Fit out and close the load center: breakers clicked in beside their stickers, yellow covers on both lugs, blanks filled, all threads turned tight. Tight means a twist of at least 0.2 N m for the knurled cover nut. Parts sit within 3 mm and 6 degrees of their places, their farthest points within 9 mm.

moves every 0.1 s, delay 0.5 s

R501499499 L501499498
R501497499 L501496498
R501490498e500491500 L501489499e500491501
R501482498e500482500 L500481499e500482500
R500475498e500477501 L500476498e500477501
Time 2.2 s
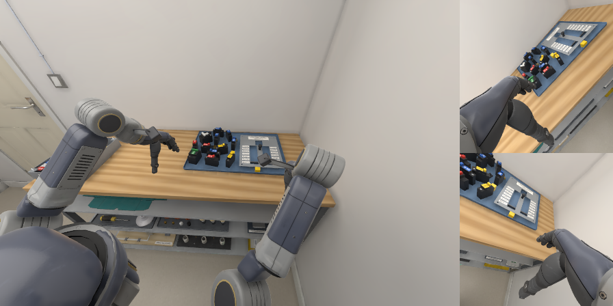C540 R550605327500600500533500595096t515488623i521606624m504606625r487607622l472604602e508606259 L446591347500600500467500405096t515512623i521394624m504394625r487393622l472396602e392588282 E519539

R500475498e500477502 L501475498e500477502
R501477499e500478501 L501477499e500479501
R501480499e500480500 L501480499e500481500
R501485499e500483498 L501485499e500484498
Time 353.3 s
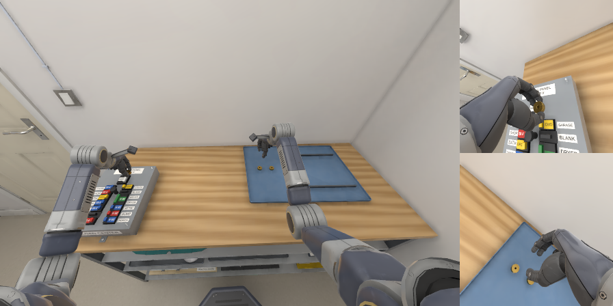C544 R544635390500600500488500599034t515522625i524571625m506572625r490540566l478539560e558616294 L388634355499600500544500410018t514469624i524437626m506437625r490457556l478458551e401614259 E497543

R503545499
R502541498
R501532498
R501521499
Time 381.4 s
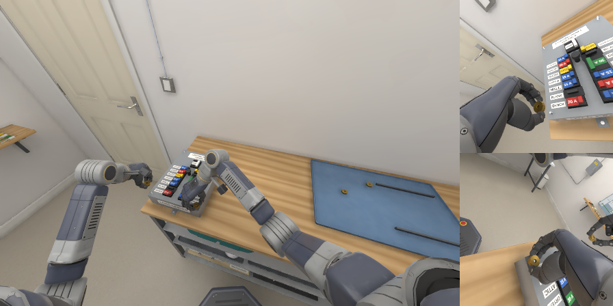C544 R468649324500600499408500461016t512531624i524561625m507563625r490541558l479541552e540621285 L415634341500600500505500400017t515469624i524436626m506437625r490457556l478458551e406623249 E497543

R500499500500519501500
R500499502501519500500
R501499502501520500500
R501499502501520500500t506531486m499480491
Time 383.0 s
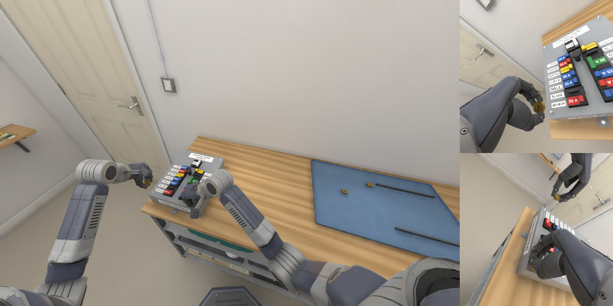C544 R466649324498600500409499542000t523551617i522556623m505559625r490543556l478542551e545632269 L416634341500600500505500400018t515469624i524437625m506437625r490457556l478458551e407623249 E497543

Rt494495502i500497498m501495497r500500503l501499503
Rt492477506i501509501m501507500r500498507l501498507
Rt492470506i501513501m501512500r500497508l500498505
Rt492470506m501513500r500498506l500499503
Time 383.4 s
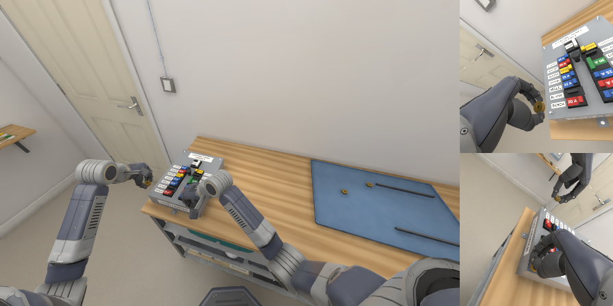C544 R466649323498600500409498542000t523552618i522558625m504559625r490543556l478542551e544632269 L416634341500600500505500400018t514469624i524437626m507436626r490457556l478458551e407623249 E497543

Rt491470505m501508500r500499503l500500502
Rt492482502m501502500r500500502
Rt498497501
R501498500t501504500l501500501
R503496501501498499500t502507500i500499499l501500501
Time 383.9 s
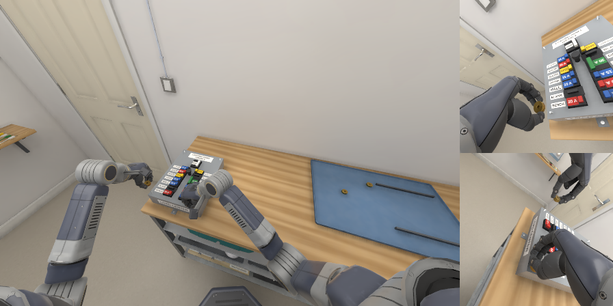C544 R466648323498600500409498542013t521539621i524568626m505567625r490541563l478539557e544632269 L416634341500600500505500400018t514469624i524437626m507436626r490457556l478458551e407623249 E497543

R505491502501495499500
R504485501500492499500
R502485500500489500500
R500492499500487500500
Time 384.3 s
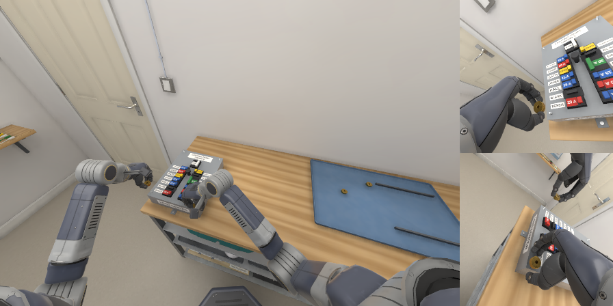C544 R466649324499600500410499543039t513517624i524572626m506571625r490540566l478539558e544632269 L415634341500600500505500400018t514469624i524437626m507436626r490457556l478458551e406623249 E497543

R500497499500485500500
R501499499500485500500
R502499499500485500500
R502500498499485500500
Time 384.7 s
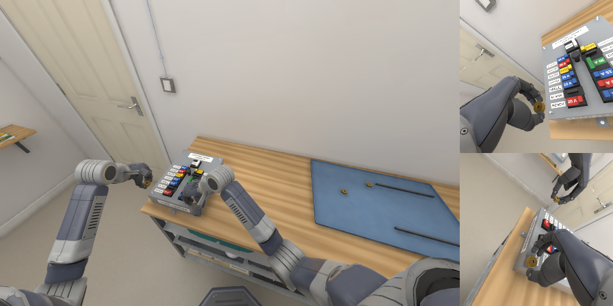C544 R468645325500600500406500534033t515523624i524571625m507571625r490540566l479539559e543630273 L415634341500600500505500400018t514469624i524437626m507436626r490457556l478458551e406623249 E497543

R501500499500485500500
R501500499500485500500
R501499499500485501500
R501499499500485501500
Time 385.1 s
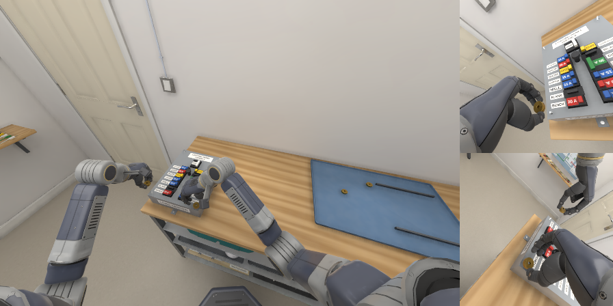C544 R467643325500600500401500513033t515523624i524571625m507571625r490540566l479539559e543627277 L415634341500600500505500400018t514469624i524437626m507436626r490457556l478458551e406623249 E497543

R501499500500485500500
R501499500500485500500
R501500499500485500500
R501500499500485500500 Lm499506497
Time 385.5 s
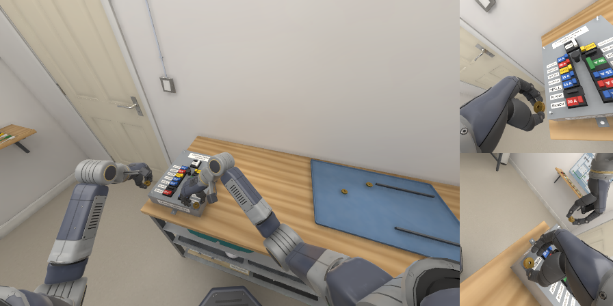C544 R467644325500600500401500490033t515523624i524571625m507571625r490540566l479539559e542624282 L415634341500600500505500400018t514469624i524437626m507436626r490457556l478458551e406623249 E497543

R501501499500486500500
R501503499500486500500
R501507498500489500500
R501514499500495500500
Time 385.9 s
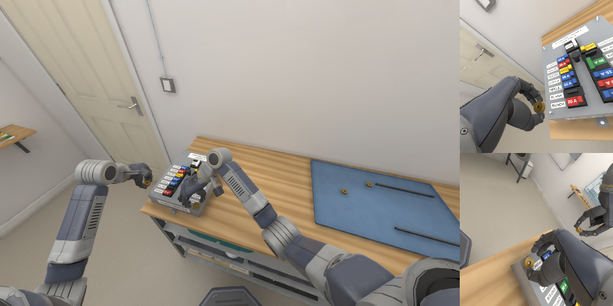C544 R467644325500600500405500467033t515523624i524571625m507571625r490540566l479539559e540620286 L415634341500600500505500400018t514469624i524437626m507436626r490457556l478458551e406623249 E497543

R501514499
hold
hold
hold
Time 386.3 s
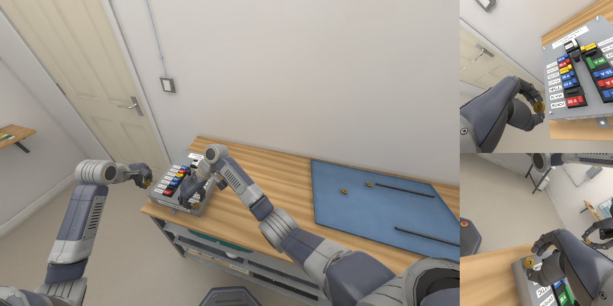C544 R467645325500600500415500448033t515523624i524571625m507571625r490540566l479539559e538617290 L415634341500600500505500400017t514469624i524437625m506437625r490457556l478458551e406623249 E497543

hold
Rt500503500i500497500m500496500
Rt500504500m500495500
Rt500504500i500496500m500495500
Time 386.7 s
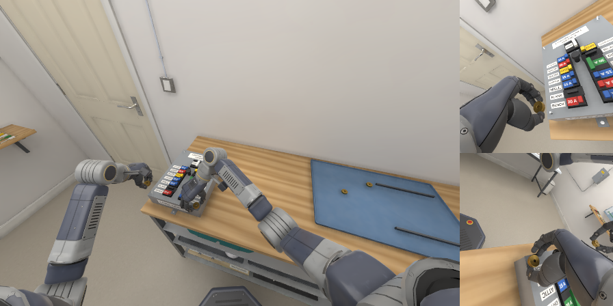C544 R467649325500600500416500446033t515523624i524571625m507571625r490540566l479539559e538618289 L415634341500600500505500400017t514469624i524437625m506437625r490457556l478458551e406623249 E497543

Rt500504500i500496500m500495500
Rt500504500m500495500
Rt500504500i500496500m500495500
Rt500499500i500496500m499500500
Rt500499500
Ri500496500m500501499
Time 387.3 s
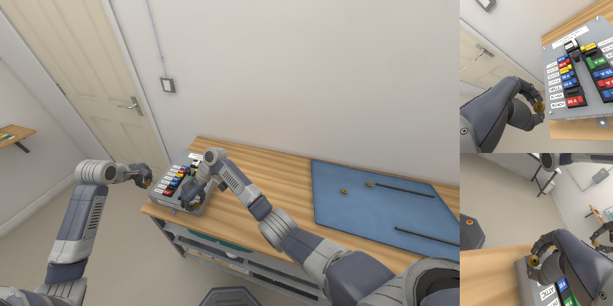C544 R467649325500600500416500446025t515526624i524567625m506566625r490540566l479539559e538618289 L415634341500600500505500400017t514469624i524437625m506437625r490457556l478458551e406623249 E497543

Rt501507499i499499500m500496499
Rt501515496i499495498m500492497r500500497l500500498
Rt501513497i499496498m500493498
Rt501514496i499494498m500493498l501500497
Rt501516495i499493498m500492497r500500497
Rt501517495i499492498m500491497l501501498
